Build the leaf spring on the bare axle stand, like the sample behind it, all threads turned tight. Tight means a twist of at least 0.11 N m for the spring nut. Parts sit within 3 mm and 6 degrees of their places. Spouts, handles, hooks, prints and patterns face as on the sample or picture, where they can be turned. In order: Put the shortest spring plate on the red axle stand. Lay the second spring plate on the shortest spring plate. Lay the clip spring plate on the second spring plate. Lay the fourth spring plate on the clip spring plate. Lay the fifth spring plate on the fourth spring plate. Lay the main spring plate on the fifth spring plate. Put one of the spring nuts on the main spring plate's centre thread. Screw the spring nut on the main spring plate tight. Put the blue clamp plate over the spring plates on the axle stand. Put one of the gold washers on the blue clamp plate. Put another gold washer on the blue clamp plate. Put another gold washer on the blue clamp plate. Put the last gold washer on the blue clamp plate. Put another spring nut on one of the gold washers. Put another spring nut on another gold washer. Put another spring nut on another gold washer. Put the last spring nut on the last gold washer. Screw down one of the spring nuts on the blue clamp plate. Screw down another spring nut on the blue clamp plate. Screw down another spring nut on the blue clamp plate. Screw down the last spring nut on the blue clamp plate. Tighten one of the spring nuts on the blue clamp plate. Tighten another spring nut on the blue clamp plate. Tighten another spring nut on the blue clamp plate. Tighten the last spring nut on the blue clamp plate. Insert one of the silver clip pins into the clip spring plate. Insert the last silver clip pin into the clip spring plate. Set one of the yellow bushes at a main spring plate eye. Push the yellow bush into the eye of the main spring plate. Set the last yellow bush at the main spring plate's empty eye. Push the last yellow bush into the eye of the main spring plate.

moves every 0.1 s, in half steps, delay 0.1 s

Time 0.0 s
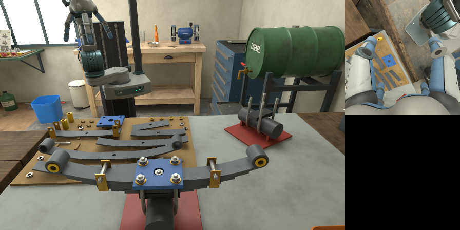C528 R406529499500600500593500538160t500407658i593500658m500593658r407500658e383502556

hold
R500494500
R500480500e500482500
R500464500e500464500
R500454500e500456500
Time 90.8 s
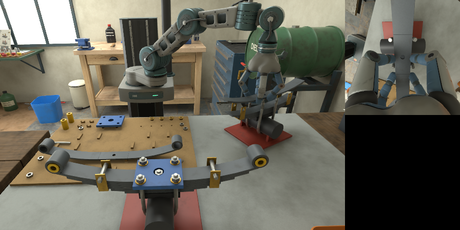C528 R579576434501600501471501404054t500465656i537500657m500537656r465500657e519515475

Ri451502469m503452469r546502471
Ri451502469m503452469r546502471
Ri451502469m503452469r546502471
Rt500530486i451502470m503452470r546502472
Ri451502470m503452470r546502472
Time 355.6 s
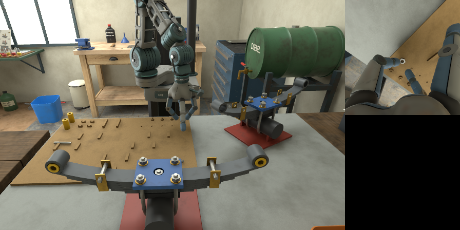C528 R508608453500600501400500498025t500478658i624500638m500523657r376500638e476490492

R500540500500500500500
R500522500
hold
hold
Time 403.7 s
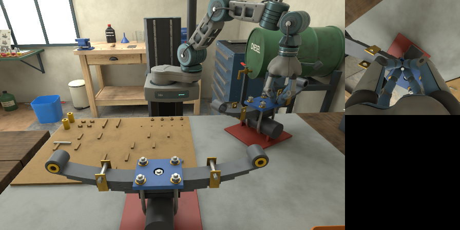C528 R597580436500600500403500477013t500484656i516500657m500516657r484500657e551504490

R498500501500608500500
R500500500500600500500
R500500500500564500500
R498500501500524500500
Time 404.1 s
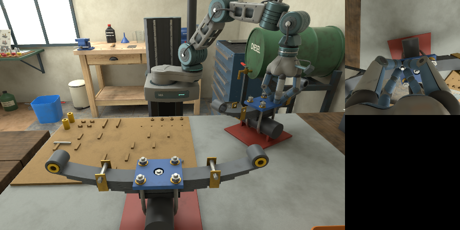C528 R597580436500600500413500549013t500484656i516500657m500516657r484500657e552505491

Rt500507497i490500495m500489494r511500494
Rt500505498i493499496m500491495r508499496
Ri494500497m500493496r507500496
Rt500502499i498500499m500498499r503500499
R500498500500498500500t500499499i501500500m500501500r499500500
R500498500500492500500t500497500i503500500m500503500r497500500
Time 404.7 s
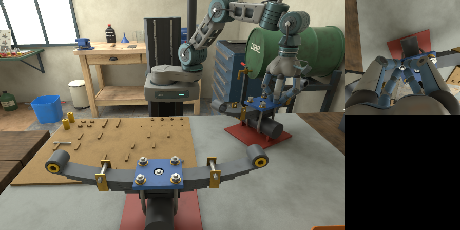C528 R597580436500600500415500553015t500483657i517500657m500517657r484500657e552505491

R500500500500484500500i503500500m500503500r497500500
R500500500500468500500t500498500
R499500498500450500500
R499500498500426500500t500499500i501500500m500502500r498500500
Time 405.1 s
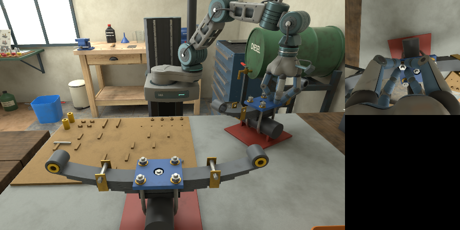C528 R597580436500600500407500537020t500480657i520500657m500520657r481500657e552505491

R500500500500406500500i502500500r498500500e497498499
R500498500500396500500t500499500r498500500
R498498501500394500500t500499501m500501501
R498500501500394500500
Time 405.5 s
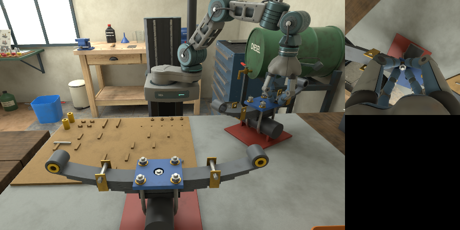C528 R598579436500600500405500469023t500479657i521500657m500521657r479500657e551505490

R500500500502394499500
R500500500502392499500r499500500
R499500498500392500500
R500498500499394498500e496498498
